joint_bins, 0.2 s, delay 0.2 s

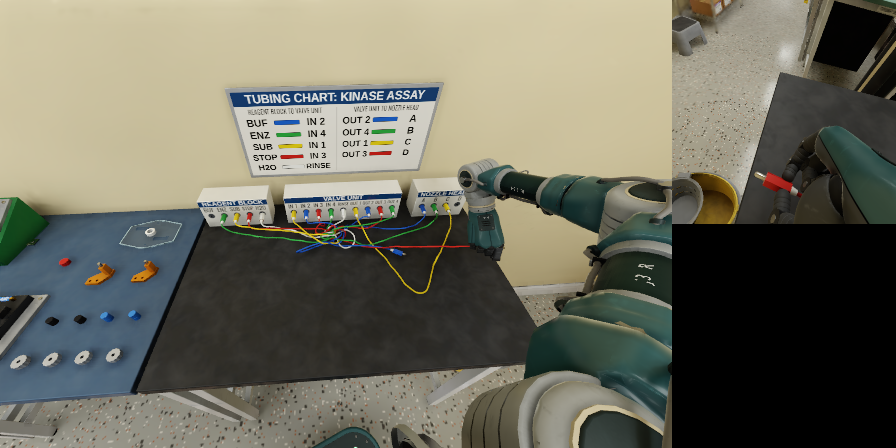R joints 93 76 -119 70 -86 99 31, 343 -599 54, -4 -40 -91, -85 49 -18, 2, tips 18 35 106, 18 58 107, 6 46 63, -11 44 55, -22 42 50. Torso joints 728. Base. Head -24 46. Camera 126 -39 600, 63 -28 -72, -40 -91 0

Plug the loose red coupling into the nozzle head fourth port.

127 127 128 124 128 128 124 0 128 128 128 128 128 128 128 128 128 128 128 128 128 128 128 128 128 128 128 128 128
